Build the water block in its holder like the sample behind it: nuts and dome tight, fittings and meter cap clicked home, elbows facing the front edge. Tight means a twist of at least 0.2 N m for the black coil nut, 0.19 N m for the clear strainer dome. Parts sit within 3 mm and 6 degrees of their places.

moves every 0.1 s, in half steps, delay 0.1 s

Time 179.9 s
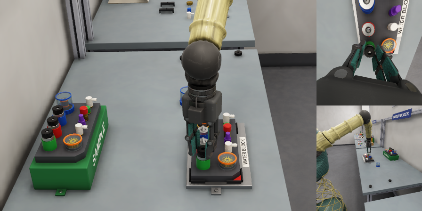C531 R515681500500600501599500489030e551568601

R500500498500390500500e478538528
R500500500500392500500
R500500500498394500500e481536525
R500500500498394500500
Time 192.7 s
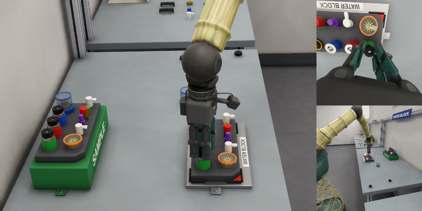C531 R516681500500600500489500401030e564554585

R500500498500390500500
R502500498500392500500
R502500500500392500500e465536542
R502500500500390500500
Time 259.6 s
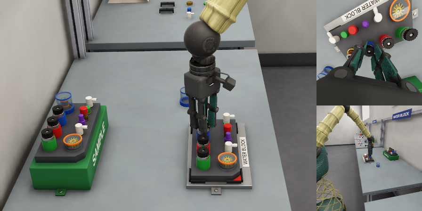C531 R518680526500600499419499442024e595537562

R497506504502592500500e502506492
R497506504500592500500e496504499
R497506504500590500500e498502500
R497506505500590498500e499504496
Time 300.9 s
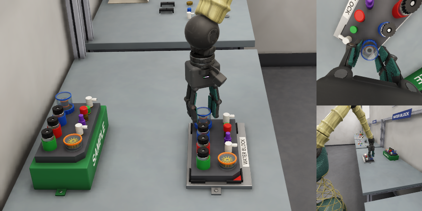C531 R519683543500600500412500452048e577534596

R500500498498390500500
R502500498498392500500e457526575
R502500500500392500500
R500500500500390500500e459534571
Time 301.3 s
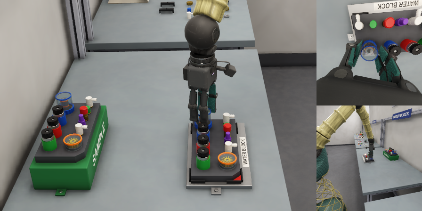C531 R519682543500600500477500403048e568539611

R500500498500390500500
R500500500500392500500e462540566
R502500500500392500500
R502500498498390500500
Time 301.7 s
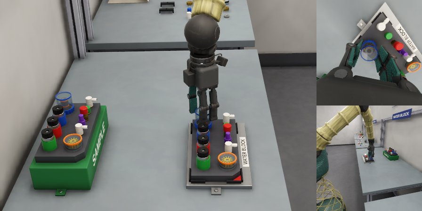C531 R519683543500600501556501417048e560547625

R502500498498390500500e468546557
R500500500500390500500
R500500500500390502500e475546546
R500500498498392502500
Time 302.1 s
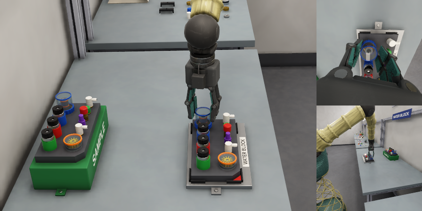C531 R519682543500600500599500486048e554557636

R500500498498392500500e480544539
R500500500500390500500
R500500500500392502500e482540529
R502500498500394502500
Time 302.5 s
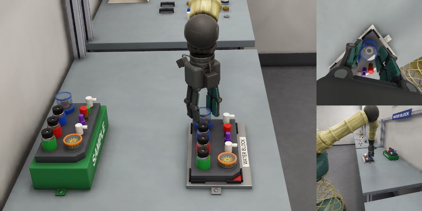C531 R519683543500600500577500564048e550566644

R502500500500442500489
R500500500500526500500e503496496
R500498498500586500500
R502500500500608498500e516464473
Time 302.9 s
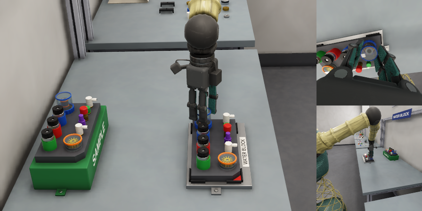C531 R519683543500600500566500575041e550566643

R502500498500612498500
R502500498502612498495e519458465
R502500500502610498500
R502500500502610498500e521458457
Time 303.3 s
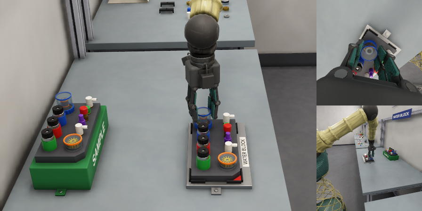C531 R519683543499600499600501501041e554557636

R502500500502610498500
R500500500501610496500e526460450
R500500500501610496500e529462449
R500500500500610498500e529464447
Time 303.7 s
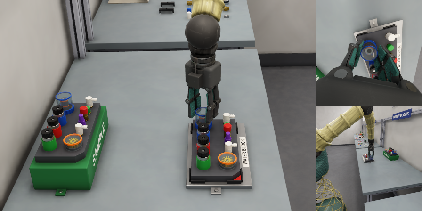C531 R519683543499600500568500427041e560547625

R500500500500610498500
R500500500500610498500
R500500500500610498500e535468436
R500500502502610500500
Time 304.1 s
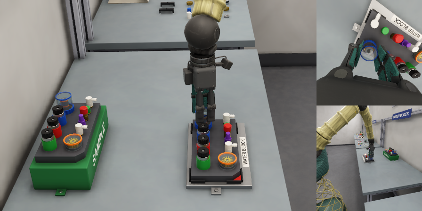C531 R519683543500600500492500400041e568539611

R500500502502610500500e540474432
R500500502502610500500
R500500502502610498500
R499500504502610498500e542484423
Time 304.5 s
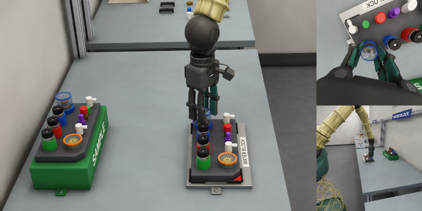C531 R519683543500600499415499448041e576534597

R499500504504610499500
R499500504504610499500e542494423
R499500504504610499500
R499500504502610498500
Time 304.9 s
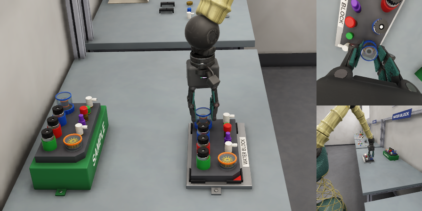C531 R519683543499600499402500518041e585533581

R499500504502610498500e544508423
R501500506504608499500
R501500506502588498500
R501500504502546498500e516508469
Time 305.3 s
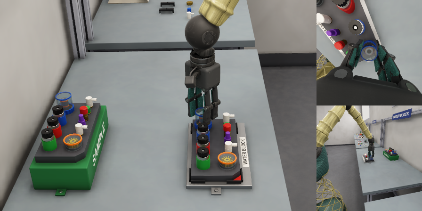C531 R519683542499600499445500584041e594534566

hold
R499500506
hold
R500500500500500500500
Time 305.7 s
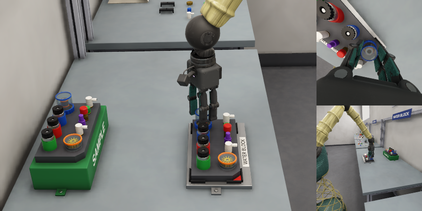C531 R519683542499600500456500590041e595535565

hold
hold
hold
R500500500500500500500
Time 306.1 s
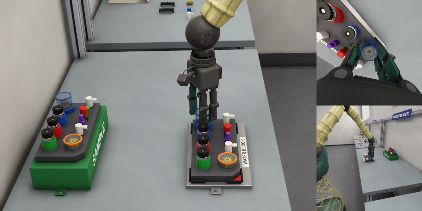C531 R519683542499600500457500590041e595535565

hold
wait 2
R500500502500450498510
R499500504500402498507
R499500504500388500500e454488578
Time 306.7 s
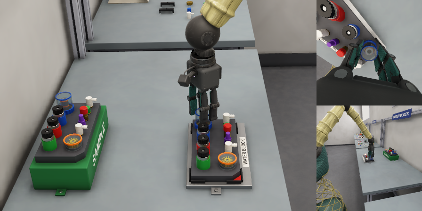C531 R519683542500600500436500577051e591534571

R502500502500390500500
R502498498498390500500
R503500496498390500500
R500500500500392500500e457508573
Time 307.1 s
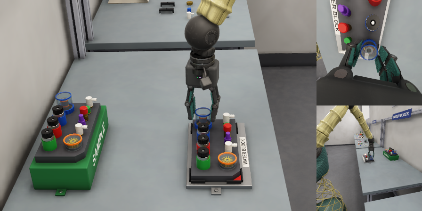C531 R519683543500600500400500504048e582533587

R500500500500392500500
R500498498500390500500
R502500498500390500500e457520573
R502500498498392500500
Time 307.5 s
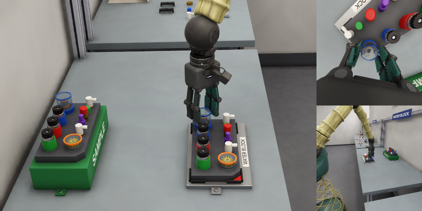C531 R519683543500600500430500428048e573536602

R500500500498392500500
R500500500500390500500e460532569
R502500498500390500500
R500498498500392500500
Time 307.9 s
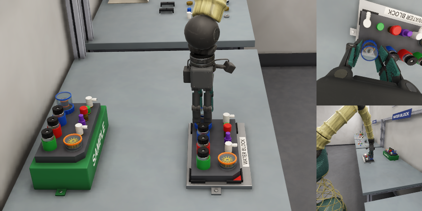C531 R519683543500600500516500401048e564543618

R500500500500392500500e463542562
R500500500498390500500
R502500500498390500500
R502500498500390502500e474544550
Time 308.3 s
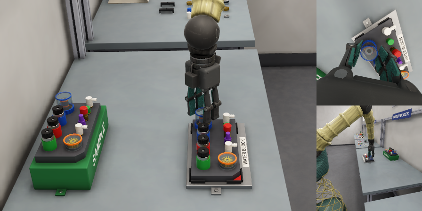C531 R519683543500600500578500437048e557552630

R502500498500390502500
R500500500500392500500
R500500500500392500500e478544538
R500500498500390500500
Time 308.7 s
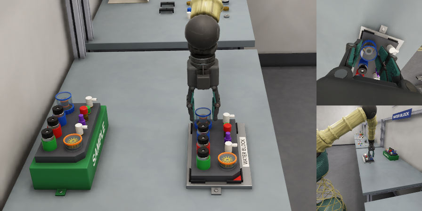C531 R519683543500600500599500515048e552561639

R500500500498390500500e481542533
R500500500498392500500
R500500500500404502489e487534524
R502500500500476500500
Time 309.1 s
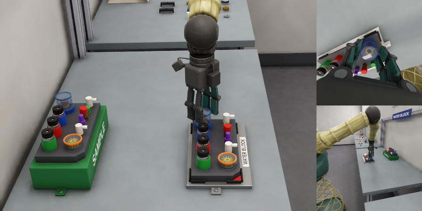C531 R519683543500600500557500582048e548570646

R502500498500558500500
R502500498500598500500e513466476
R502500498500610498500
R502500500500612498495e517460467
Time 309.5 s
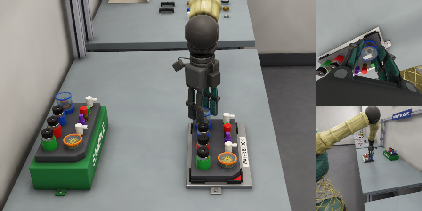C531 R519683543500600500584500554041e551564642

R502500500502612498500
R500500500502612498500e520460459
R500500500502610498500
R500500500503610496500e523460454
